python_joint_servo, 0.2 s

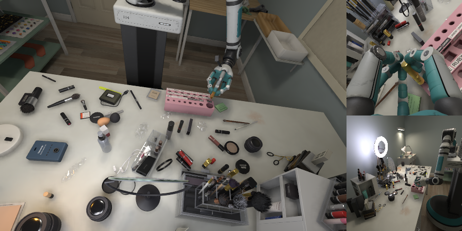R joints -75 60 97 -73 73 -24, 405 415 137, 85 -37 -38, -35 15 -93, 20, tips 0 -16 143, 14 -5 141, 14 13 143, -14 13 143, -14 -4 142. Torso joints 720. Base. Camera 973 160 661, -60 9 -80, -4 99 14
arm.servo_j([-1.315, 1.048, 1.687, -1.276, 1.276, -0.422])
arm.gripper.move(0.020)
arm.move_thumb(0.000, -0.016, 0.143)
arm.move_index(0.014, -0.005, 0.141)
arm.move_middle(0.014, 0.013, 0.143)
arm.move_ring(-0.014, 0.013, 0.143)
arm.move_little(-0.014, -0.004, 0.142)
torso.move(0.720)
base.move(0.000, 0.000, 0.000)

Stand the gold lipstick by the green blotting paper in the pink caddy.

arm.servo_j([-1.319, 1.070, 1.702, -1.295, 1.284, -0.376])
arm.gripper.move(0.005)
arm.move_index(0.012, -0.004, 0.141)
arm.move_middle(0.007, 0.011, 0.141)
arm.move_ring(-0.007, 0.011, 0.141)
arm.move_little(-0.013, -0.004, 0.141)
